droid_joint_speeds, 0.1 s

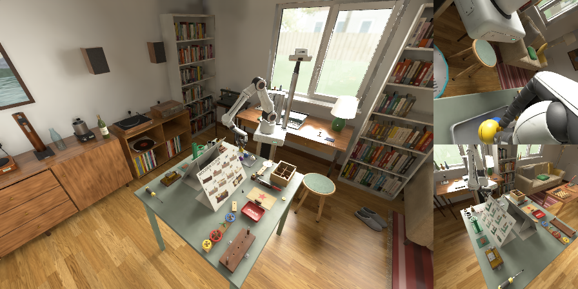R joints 47 21 119 -121 -91 22, 392 -170 96, 35 18 -92, -38 93 4, 0, tips 21 52 177, 23 82 178, 9 62 97, -14 58 86, -31 57 78. Torso joints 581. Base. Camera 1767 191 1064, -76 -34 -56, -40 92 -1

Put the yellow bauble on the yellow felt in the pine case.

[0.01, -0.27, 0.08, 0.06, -0.21, 0.18, 1.00, 0.000, 0.000, 0.000, 0.000, 0.000, 0.000, 0.000, 0.000, 0.000, 0.000, 0.000, 0.000, 0.000, 0.000, 0.000, 0.000, 0.000, 0.000, 0.00]
